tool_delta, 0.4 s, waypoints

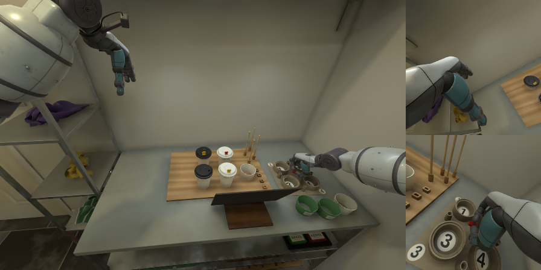R 521 701 615, -8 100 2, -9 -3 100, 4, tips 24 39 133, 27 73 136, 8 55 81. L -277 186 576, 0 100 0, 12 0 -99, 119, tips 22 14 152, 30 -130 154, 6 -130 154. Base. Camera 747, 0 58 81, 100 0 0

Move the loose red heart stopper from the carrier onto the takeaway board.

R618508488500500500496t500503499i500497498m500500500 L500500500 B500500500
